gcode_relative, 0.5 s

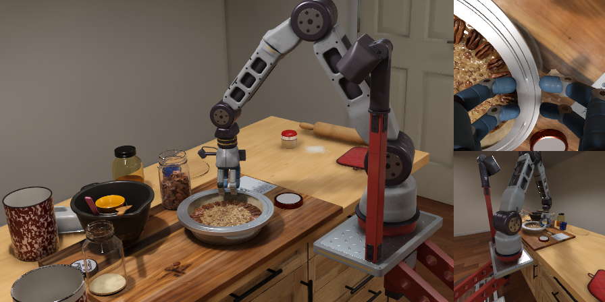R 690 186 79, 0 0 -100, 57 -82 0, 24, tips 18 -21 130, 18 19 131, -18 20 131, -18 -20 131. Base. Camera -502 1414 890, 65 -67 -37, -73 -68 -5

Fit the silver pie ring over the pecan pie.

G91 G1 X0.0 Y0.0 Z0.0 A0.0 B0.0 C0.0 S40.9
M100 (thumb) 0.0 -10.6 1.3
M100 (index) 0.0 15.8 2.6
M100 (middle) 0.0 13.3 2.1
M100 (ring) 0.0 -16.2 3.2
